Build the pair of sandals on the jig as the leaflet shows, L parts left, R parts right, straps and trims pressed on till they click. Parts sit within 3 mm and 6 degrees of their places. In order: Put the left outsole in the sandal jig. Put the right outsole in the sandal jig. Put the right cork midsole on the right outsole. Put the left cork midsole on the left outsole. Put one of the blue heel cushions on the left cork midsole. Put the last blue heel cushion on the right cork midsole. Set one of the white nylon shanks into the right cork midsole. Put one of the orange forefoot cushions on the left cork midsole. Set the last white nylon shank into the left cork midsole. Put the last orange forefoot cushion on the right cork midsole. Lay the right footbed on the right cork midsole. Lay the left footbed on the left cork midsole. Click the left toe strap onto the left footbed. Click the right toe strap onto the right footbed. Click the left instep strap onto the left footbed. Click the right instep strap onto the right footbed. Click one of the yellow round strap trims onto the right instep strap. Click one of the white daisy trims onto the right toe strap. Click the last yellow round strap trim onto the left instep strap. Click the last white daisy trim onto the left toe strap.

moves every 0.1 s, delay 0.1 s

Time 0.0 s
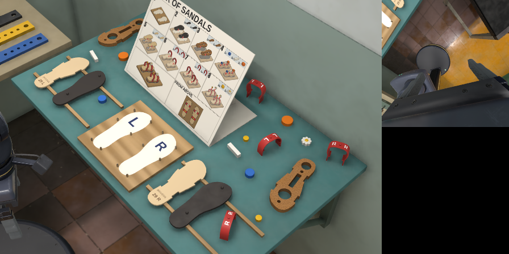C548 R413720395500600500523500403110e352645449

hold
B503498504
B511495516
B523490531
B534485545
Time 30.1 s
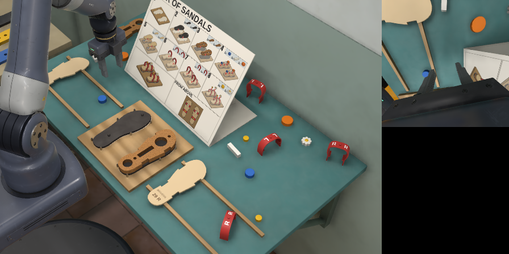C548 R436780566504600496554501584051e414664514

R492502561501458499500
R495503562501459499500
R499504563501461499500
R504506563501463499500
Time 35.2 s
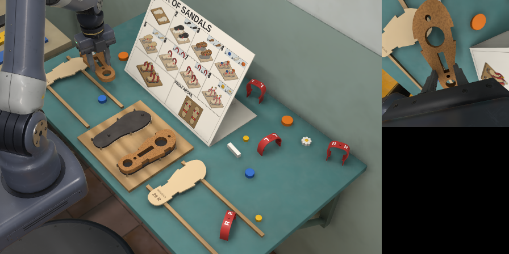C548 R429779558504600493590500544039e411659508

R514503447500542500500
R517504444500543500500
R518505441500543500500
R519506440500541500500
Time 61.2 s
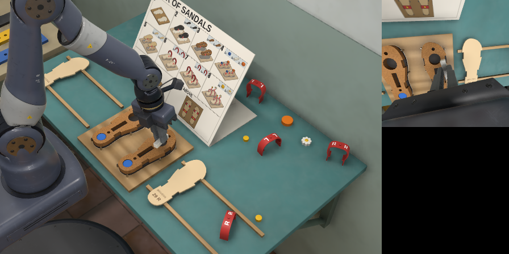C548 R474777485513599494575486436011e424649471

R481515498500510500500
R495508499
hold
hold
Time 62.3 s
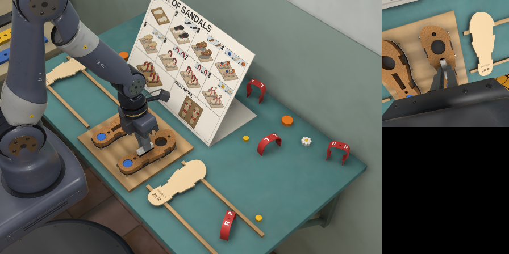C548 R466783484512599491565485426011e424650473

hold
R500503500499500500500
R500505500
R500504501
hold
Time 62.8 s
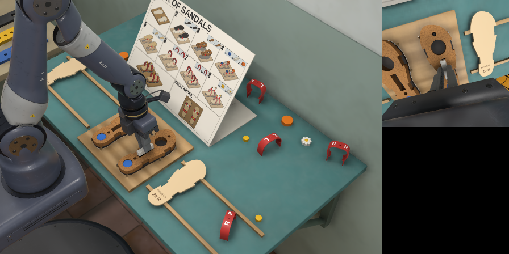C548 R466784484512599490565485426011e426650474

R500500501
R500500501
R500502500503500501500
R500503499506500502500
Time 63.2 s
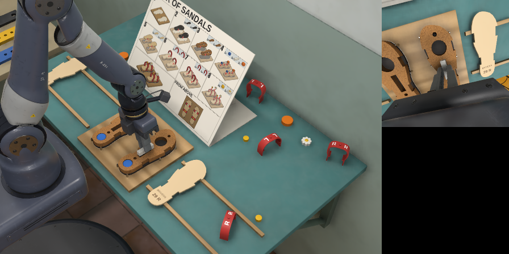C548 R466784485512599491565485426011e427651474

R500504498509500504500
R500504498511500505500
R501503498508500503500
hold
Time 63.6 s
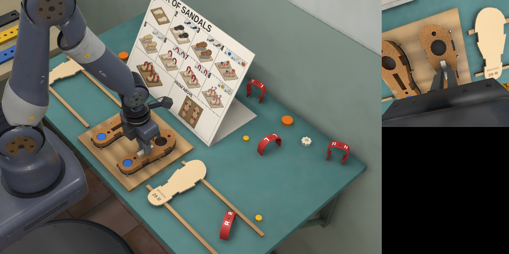C548 R466786484506600504566499425011e429651471

hold
R500500500
R500500500500500500510
R500500500500500500509
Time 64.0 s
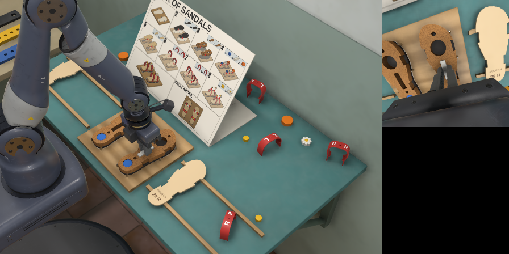C548 R466786484506600505566500425011e429651471

hold
hold
hold
hold
R500490500
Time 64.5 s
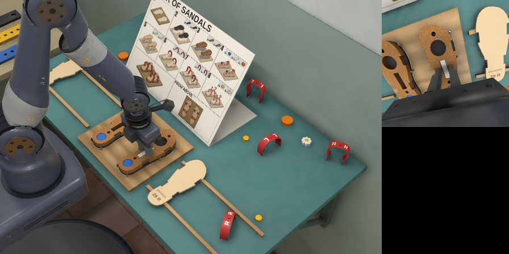C548 R466786484506600505566500425020e430651471

R498482504500498500500
R489490525500489500500
R480501548499479501524
R474503560499471501500
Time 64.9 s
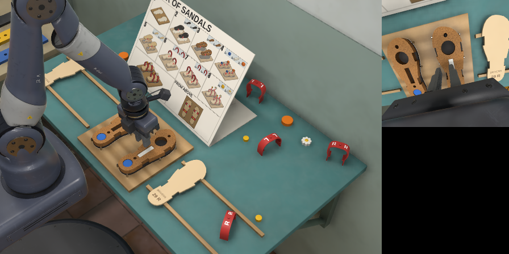C548 R462783495505600505577499436022e424650474

R472501562499465501500
R472498560499462501500
R472497561498460501500
R473496560498460501500
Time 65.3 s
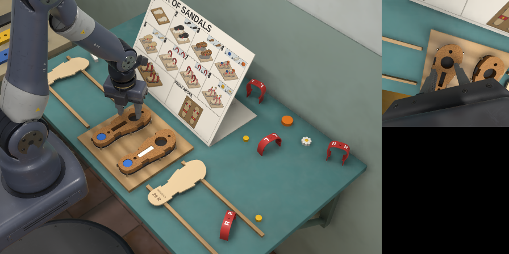C548 R451782521502600503599499486044e420652487

R474495561499460501500
R476496560499461501500
R477497560499463500500
R480497561499468500500
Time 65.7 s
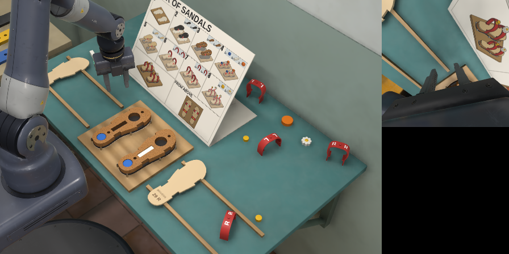C548 R442781544500600501593500537044e418655497

R483498561499473500500
R487501562500483500500
R492504562501493500500
R504511560
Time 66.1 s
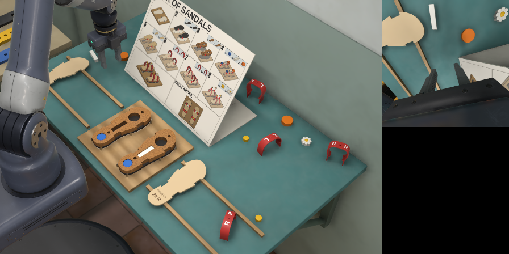C548 R435781575500600499576500565044e415666516

R515518553
R518517535
R516512516
R510505504501500500500
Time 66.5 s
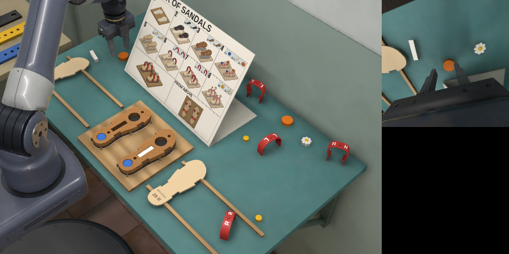C548 R441787591500600499576501565044e420678528

hold
hold
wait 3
R500498498
hold
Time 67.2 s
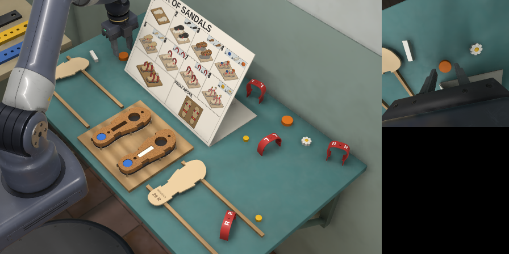C548 R442788591500600500576500566044e420679528

hold
hold
R500505498
R500510498
R500511498
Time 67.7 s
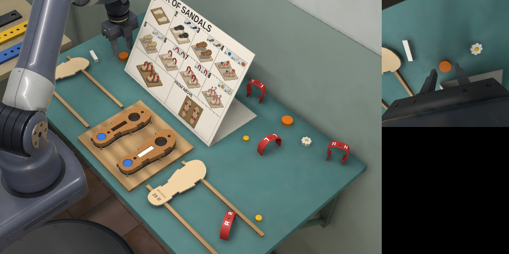C548 R442789591500600500576500566044e420679528

R500508498
R500504499
hold
hold
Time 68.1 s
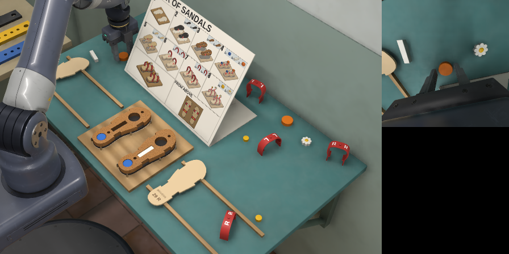C548 R442793591500600500576500566044e421681529

R500499499500500500483
hold
hold
hold
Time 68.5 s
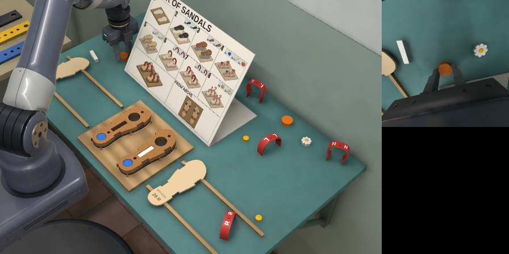C548 R442793591500600499576500566031e421681529

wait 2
R500490498500500500494
R498481495500502500500
R485478481500511500500
R474479463499522499500
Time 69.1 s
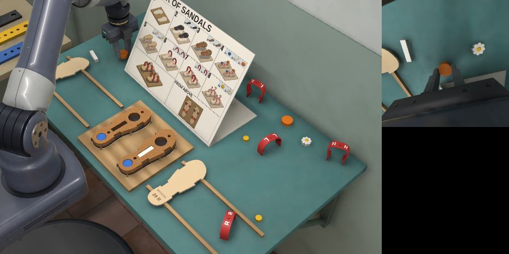C548 R442789590500600500576500565030e420679528

R483482448498529499500
R499487440497533499500
R513492439496537500500
R520495441496539500500
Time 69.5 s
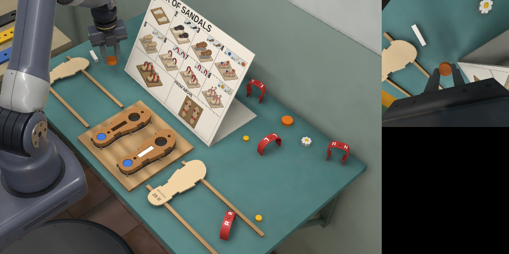C548 R436781567501600497597500523030e416662511

R524497442496539500500
R526498442496539501500
R527499442497538501500
R526500443497536501500
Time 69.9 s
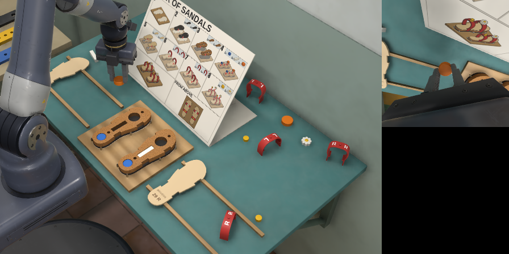C548 R445780545497600493596501471030e420658502

R525501442497533501500
R522502445497527501500
R514505462498517501500
R507507480499509500500
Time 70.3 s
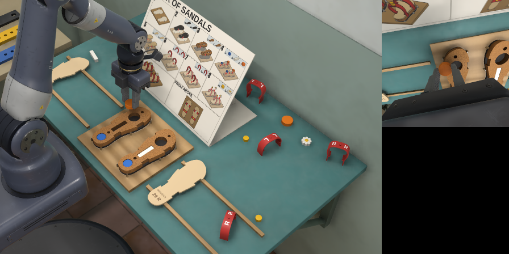C548 R455781519491599492569500427030e426654489

R503506493
hold
R500500499
hold
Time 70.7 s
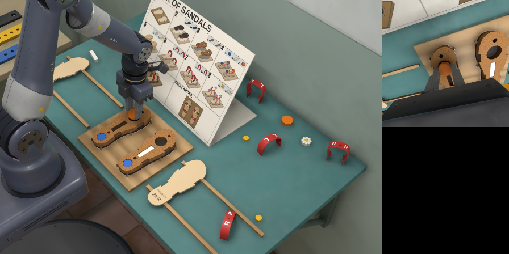C548 R456783516491599492565500424030e428655489

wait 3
R500500500
hold
R500500500
hold
hold
R500502500
R500505500
R501505500
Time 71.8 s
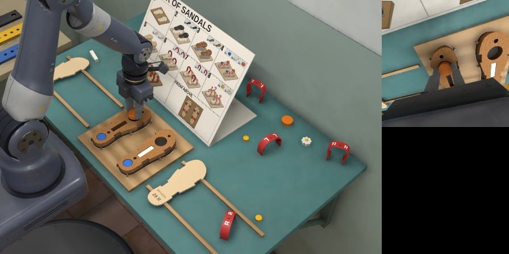C548 R456784516491599492565500424030e428656490

R501503500501500499500
R501501500503500498500
R500502500504500496500
R500503499505500495500
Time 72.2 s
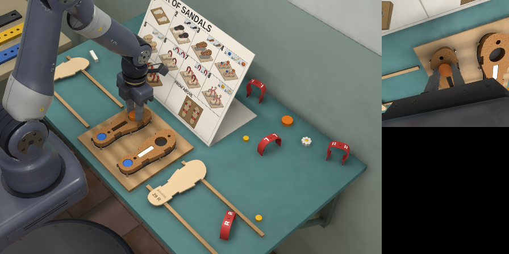C548 R457785517493600494565500424030e429656490

R499503498505500494500
hold
hold
hold
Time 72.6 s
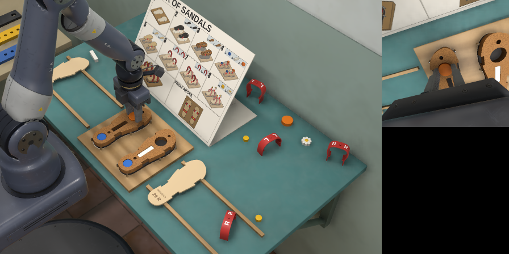C548 R456786516499600499565500424030e427654489

R500500499500500500511
hold
hold
hold
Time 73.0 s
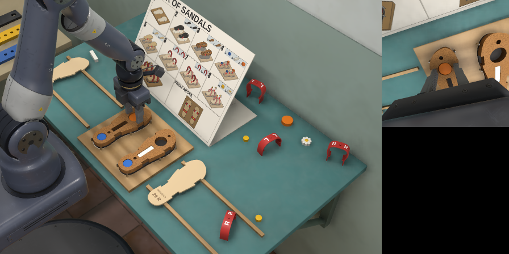C548 R456786516499600499565500424041e427654489

R500500500
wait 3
R500490499
R497481503500498500500
R487481522500491500500
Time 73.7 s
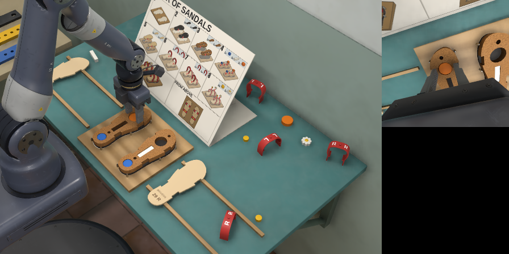C548 R456784516499600499566500425041e424653486

R477487544500483500481
R472493554500476500500
R470498555501472500500
R470501554501470500500
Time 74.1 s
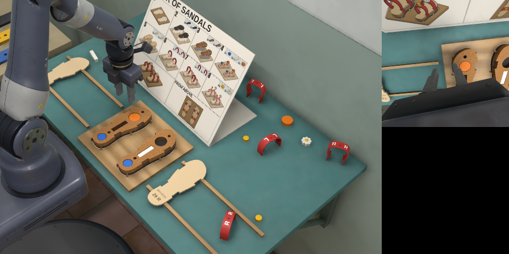C548 R448779532500600499581499442032e419653492

R470503555501467501500
R471505554500467501500
R471507555501467500500
R470509555501467500500
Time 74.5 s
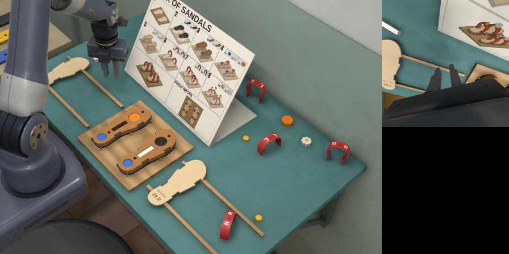C548 R436780556500600499599500485022e415658505

R471510554501469501500
R472512554501472501500
R473513551501475500500
R479511538501483500500
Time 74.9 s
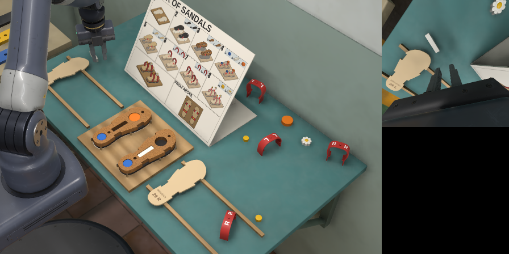C548 R422785583500600499594500535022e409671524

R488506521501491500500
R496502508
hold
hold
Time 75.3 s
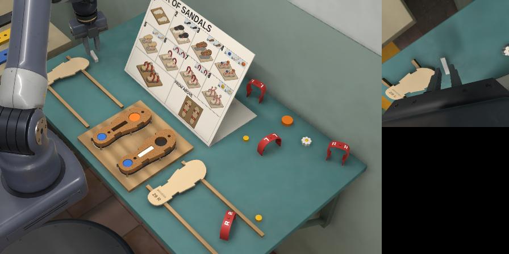C548 R418788592500600499589500546022e408675528

R500500499500500500500
hold
R500502499
R501507499
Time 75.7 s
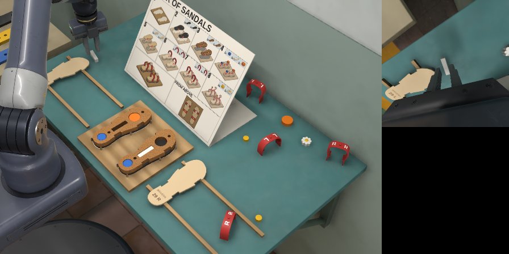C548 R418788592500600499589500546022e408675528

R501510498500500501500
R500509499
R500506499
hold
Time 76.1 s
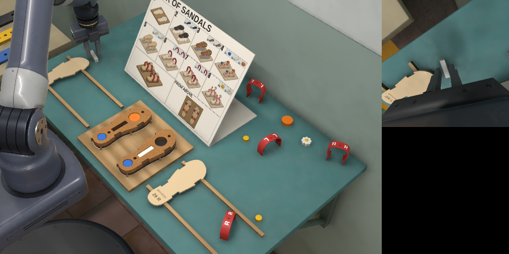C548 R418792591499600499589501546022e408677530

hold
R500499499500499500478
hold
hold
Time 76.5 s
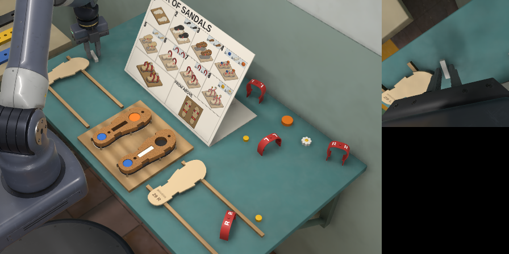C548 R418793591499600499588501547012e408678530

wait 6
R500499498
hold
R500499499
hold
R500498499
R500490499
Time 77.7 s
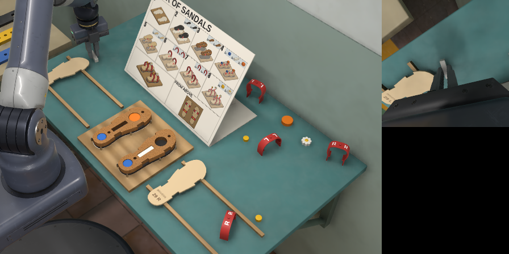C548 R418792591499600499588501547011e408677530

R501482495500502500500
R509480474501510499500
R518482451500518497500
R522484439500525497500
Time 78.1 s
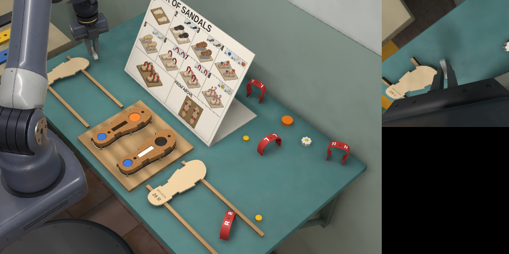C548 R419787587500600500591500541011e408672525

R523486436499529497500
R523489437498531497500
R522491437498533496500
R523492435497535496500
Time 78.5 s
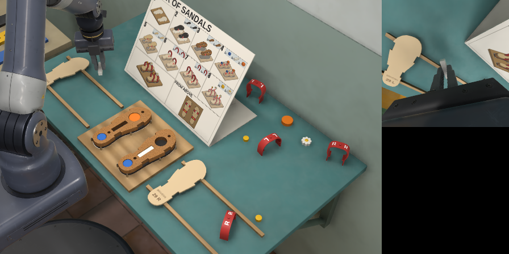C548 R429781560504600498600496501011e411659508

R523493437497534497500
R523496435497533497500
R522498436496530497500
R522502436496528498500
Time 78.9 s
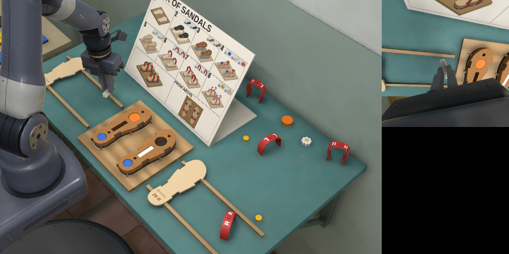C548 R438779532507599492587490452011e412652493

R521506439497525498500
R514509459498515499500
R507510479498507499500
R503507494
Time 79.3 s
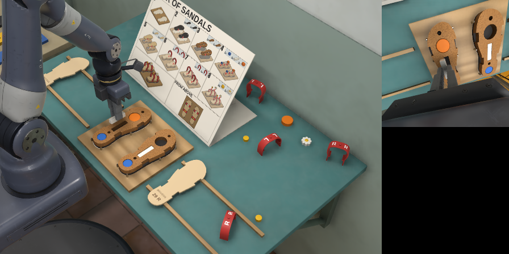C548 R446781508504599486565486426011e417650485

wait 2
R500500499
hold
R500503500
R500505500
